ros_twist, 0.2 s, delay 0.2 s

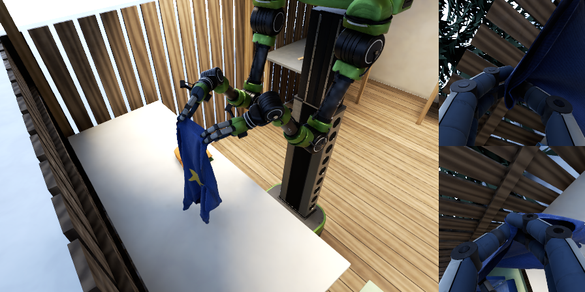R 664 -59 572, 85 23 -47, -26 -59 -76, 0, tips 0 -3 145, 12 2 146, -12 6 148. L 663 90 570, 96 -26 -9, -21 -47 -86, 0, tips 0 3 146, 12 -5 147, -12 -6 147. Base. Camera 1019 673 1134, -43 -62 -66, -79 61 -5

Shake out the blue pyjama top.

right_twist: {linear: {x: 0.000, y: 0.000, z: 0.000}, angular: {x: 0.00, y: 0.00, z: 0.00}}
right_gripper: {position: 0.000}
right_thumb: {thumb_x: 0.000, thumb_y: 0.000, thumb_z: 0.000}
right_index: {index_x: 0.000, index_y: 0.000, index_z: 0.000}
right_middle: {middle_x: 0.000, middle_y: 0.000, middle_z: 0.000}
left_twist: {linear: {x: 0.000, y: 0.000, z: 0.000}, angular: {x: 0.00, y: 0.00, z: 0.00}}
left_gripper: {position: 0.000}
left_thumb: {thumb_x: 0.000, thumb_y: 0.000, thumb_z: 0.000}
left_index: {index_x: 0.000, index_y: 0.000, index_z: 0.000}
left_middle: {middle_x: 0.000, middle_y: 0.000, middle_z: 0.000}
cmd_vel: {linear: {x: 0.000, y: 0.000}, angular: {z: 0.00}}
